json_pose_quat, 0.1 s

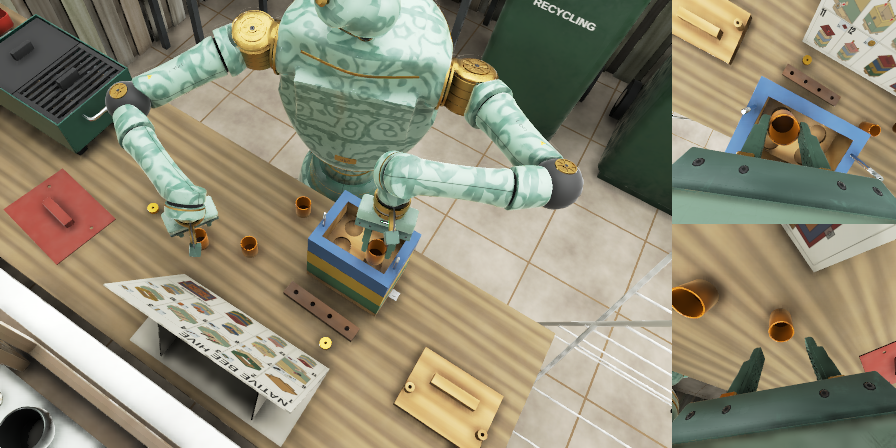R 461 -305 89, -19 -17 -97, 65 -76 0, 58. L 477 123 234, 25 -1 -97, -9 -100 -1, 39. Base. Camera 940 78 1175, -47 -5 -88, -22 97 7
{"right": {"position": [0.461, -0.305, 0.089], "rotation": [0.045, 0.931, 0.342, -0.121], "gripper": 0.058}, "left": {"position": [0.477, 0.123, 0.234], "rotation": [0.001, 0.991, -0.043, 0.128], "gripper": 0.039}, "base": [0.000, 0.000, 0.000]}

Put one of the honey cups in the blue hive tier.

{"left": {"position": [0.477, 0.123, 0.209], "rotation": [0.002, 0.991, -0.043, 0.128], "gripper": 0.037}}
